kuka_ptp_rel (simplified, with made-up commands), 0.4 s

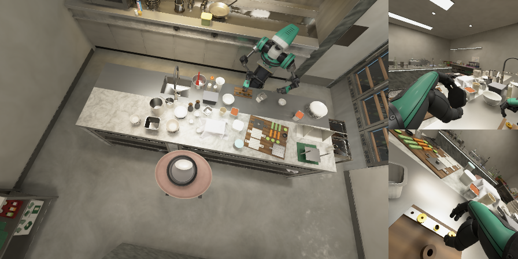R joints 56 14 -49 83 40 -73 16, 574 26 117, 3 4 -100, 84 54 4, 44, tips 15 17 124, 24 76 125, 6 76 125, -10 40 67, -22 39 59. L joints -10 47 40 122 86 -50 22, 457 361 312, 52 -65 -55, -84 -26 -48, 48, tips 15 -13 124, 24 -76 125, 6 -75 125, -10 -43 55, -22 -42 51. Torso joints 365. Base. Camera 2076 363 1925, -30 -22 -93, -69 73 5

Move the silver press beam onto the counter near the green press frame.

R: PTP_REL {A1 -1.84, A2 -2.77, A3 -2.34, A4 -6.12, A5 -1.90, A6 4.38, A7 -1.74}
R: GRIP(43.6)
L: GRIP(33.1)
